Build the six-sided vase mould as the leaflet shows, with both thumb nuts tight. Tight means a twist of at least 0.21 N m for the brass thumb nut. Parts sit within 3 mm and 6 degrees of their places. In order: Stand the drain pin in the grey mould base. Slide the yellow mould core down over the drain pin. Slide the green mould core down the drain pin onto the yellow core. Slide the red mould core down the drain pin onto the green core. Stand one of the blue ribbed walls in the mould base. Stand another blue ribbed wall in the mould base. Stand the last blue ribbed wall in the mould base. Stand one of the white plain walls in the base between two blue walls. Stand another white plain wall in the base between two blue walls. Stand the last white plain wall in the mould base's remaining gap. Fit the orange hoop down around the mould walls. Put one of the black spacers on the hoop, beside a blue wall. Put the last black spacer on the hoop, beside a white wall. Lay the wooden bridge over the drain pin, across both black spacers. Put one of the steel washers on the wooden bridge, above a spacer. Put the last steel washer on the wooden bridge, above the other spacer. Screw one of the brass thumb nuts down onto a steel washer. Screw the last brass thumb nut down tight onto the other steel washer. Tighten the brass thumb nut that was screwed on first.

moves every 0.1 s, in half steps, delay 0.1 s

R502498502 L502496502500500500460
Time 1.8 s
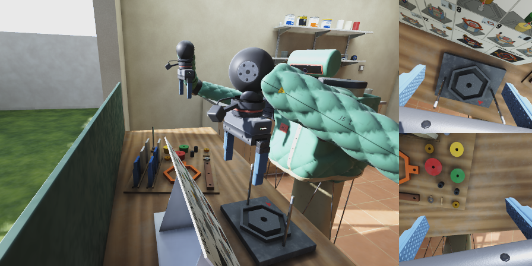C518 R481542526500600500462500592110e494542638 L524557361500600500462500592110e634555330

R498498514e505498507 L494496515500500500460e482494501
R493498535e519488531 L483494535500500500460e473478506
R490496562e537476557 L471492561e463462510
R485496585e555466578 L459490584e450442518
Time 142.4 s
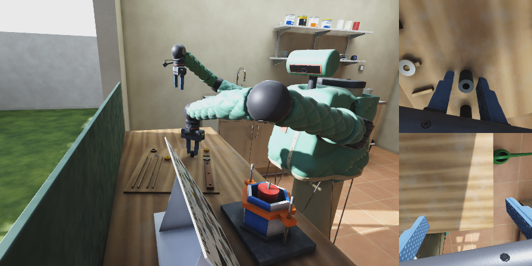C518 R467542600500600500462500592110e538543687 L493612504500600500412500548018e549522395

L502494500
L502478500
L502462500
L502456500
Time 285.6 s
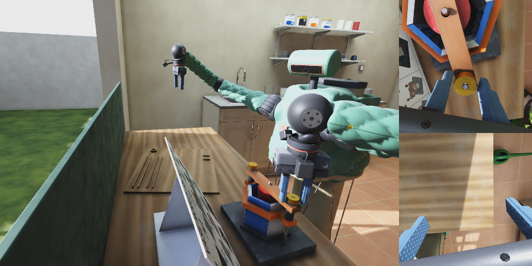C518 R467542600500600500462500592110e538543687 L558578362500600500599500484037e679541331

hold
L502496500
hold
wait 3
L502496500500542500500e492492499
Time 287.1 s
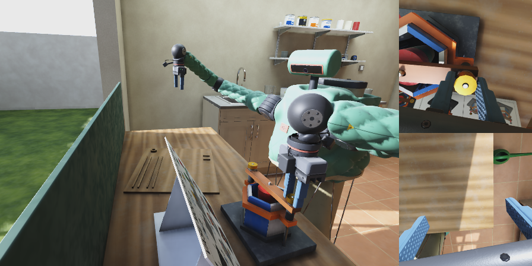C518 R467542600500600500462500592110e538543687 L558578362500600500509500400029e678542331

L502498502500516500500
hold
hold
L502498502500500500515
L502498502500500500509
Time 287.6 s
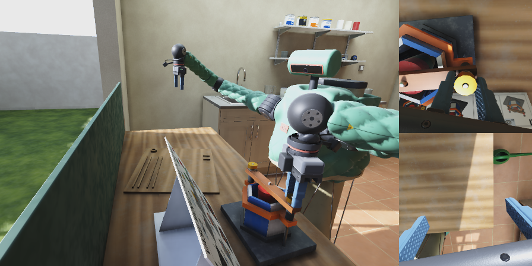C518 R467542600500600500462500592110e538543687 L558578362500600500502500400029e678542331

hold
hold
hold
hold
L502498500500494500500
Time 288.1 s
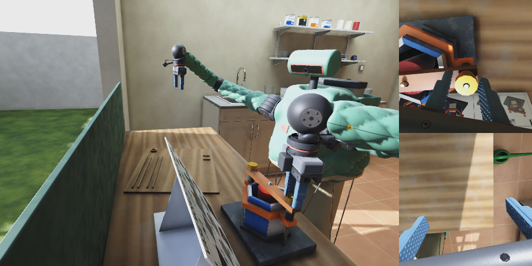C518 R467542600500600500462500592110e538543687 L558578362500600500502500400038e678542331

L502498500500458502500
L502498500500420502500e494490501
L502496500500402500500
L502496500500400500500
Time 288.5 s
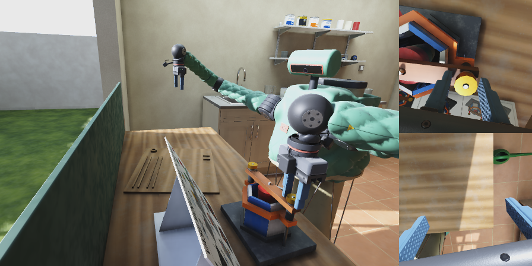C518 R467542600500600500462500592110e538543687 L558578362500600500541500409038e679541331

L502498500500398500500
L502498500500398500500e492488501
L502498502500400500500
L504496501500398500500
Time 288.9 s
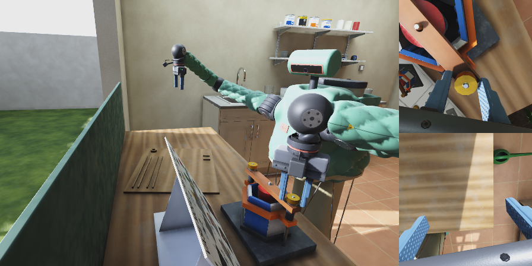C518 R467542600500600500462500592110e538543687 L557578362500600500593500463038e679541331

L504498501500400500500
L502498500500404500500e492492499
L502498500500414500500
L502498500500432500500
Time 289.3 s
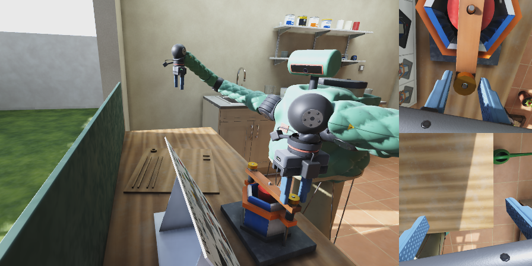C518 R467542600500600500462500592110e538543687 L558578362500600500591500542038e679540331

L502498500500460500500
hold
hold
hold
